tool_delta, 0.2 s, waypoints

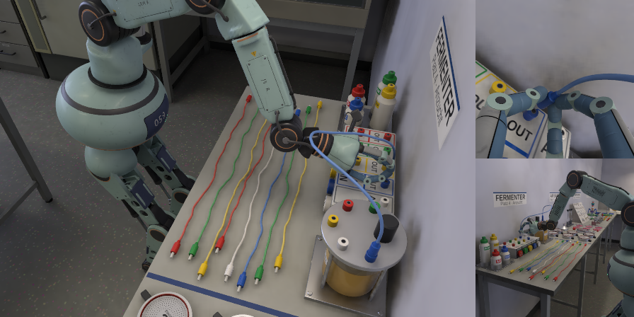R 341 623 616, 94 28 -20, -16 -17 -97, 7, tips 0 -19 146, 4 6 140, -7 4 143. Base. Camera 756, -1 69 72, 100 1 0

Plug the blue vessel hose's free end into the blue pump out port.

R498499501501499495496t501520490i486488488m517485485 B500500500
